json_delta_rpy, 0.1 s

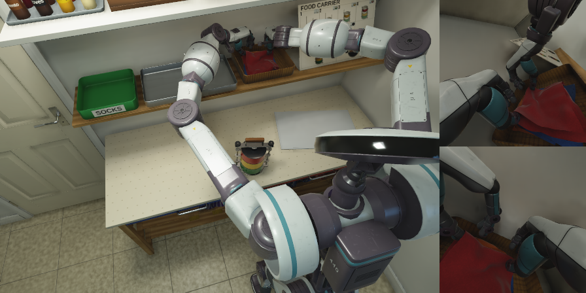R 953 -151 1250, 32 -9 -94, 92 -22 33, 27, tips 21 34 153, 30 81 154, 5 82 154. L 958 -32 1266, 21 -39 -90, -41 80 -44, 25, tips 21 -36 153, 30 -80 154, 6 -80 154. Base. Camera -133 383 2036, 57 -13 -81, -26 -97 -2

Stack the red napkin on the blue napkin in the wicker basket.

{"right": {"position": {"x": 1.6, "y": -0.8, "z": 5.1}}, "left": {"position": {"x": -2.5, "y": 4.9, "z": 6.4}, "grip": 0.31}}
